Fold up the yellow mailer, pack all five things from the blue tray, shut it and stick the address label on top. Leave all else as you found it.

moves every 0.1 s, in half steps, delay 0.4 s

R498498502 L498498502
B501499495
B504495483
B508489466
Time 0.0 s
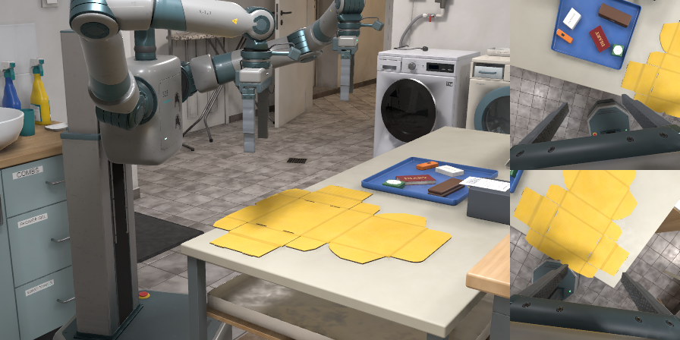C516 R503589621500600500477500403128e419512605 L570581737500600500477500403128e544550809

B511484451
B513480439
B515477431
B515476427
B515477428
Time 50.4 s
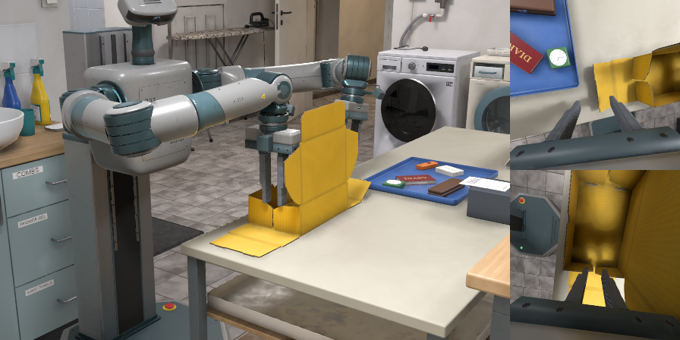C516 R513624620502600499580498440031e440568576 L566624704490599486442483421070e567573796

hold
hold
L498500498
hold
hold
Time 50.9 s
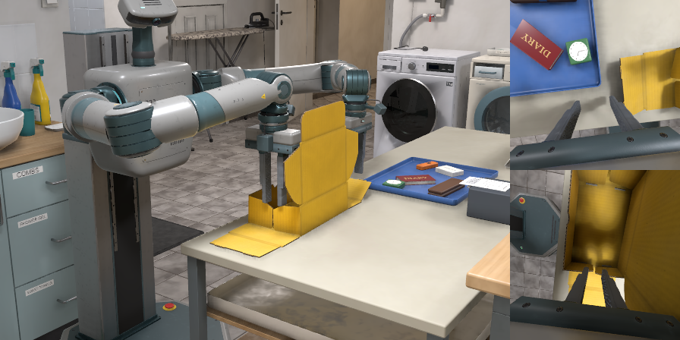C516 R513624620502600499580498440031e440569576 L572635712499600499441499419070e567574797

L496516496
L496530496502502498500
L494536494
L492530492
L490516488
L488508486
L488504484
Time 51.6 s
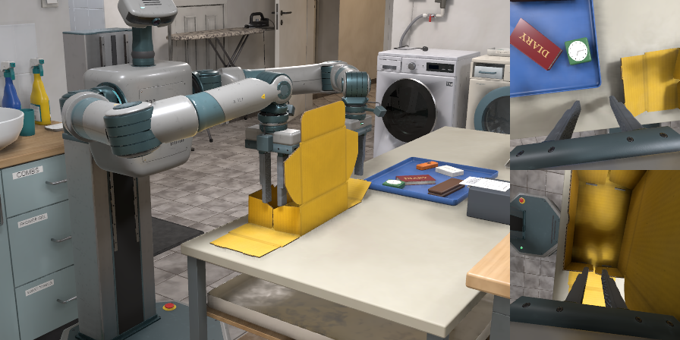C516 R513624620502600499580498440031e440569576 L572637712500600500441500419070e567575796

L486502484
L488494486
L492484490
L494468492
L492456492
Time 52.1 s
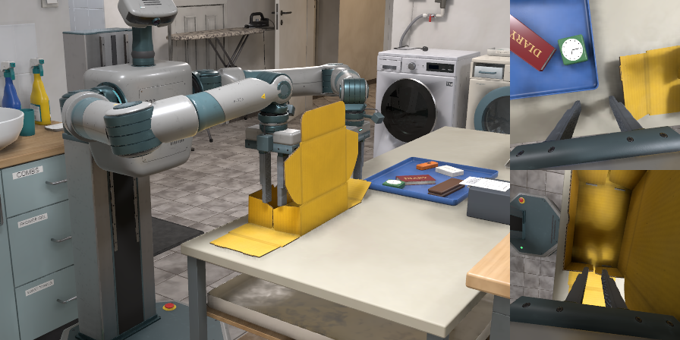C516 R513624620502600499580498440031e441569576 L571640710501600500440501420068e567576794

L488446486
L484442480
L478440470
L476442468
L484446482
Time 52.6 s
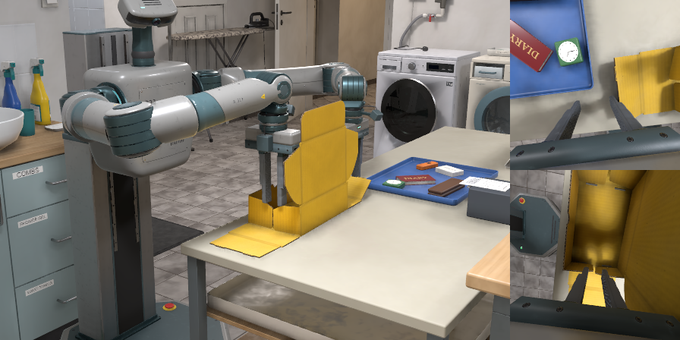C516 R513624620502600500580498440031e440569576 L570637708500600500440501420070e568575792

L502460506e498480500
L526500536e492498538
L541548556
L535588550
L518600528
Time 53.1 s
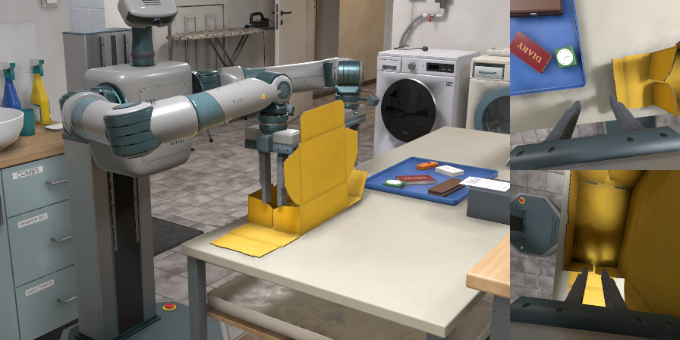C516 R513624620502600499580498440031e440569576 L566626703501600500440501420070e569570787

L498576500500500500500
L486540484
L484500478
L484468480
L482436478
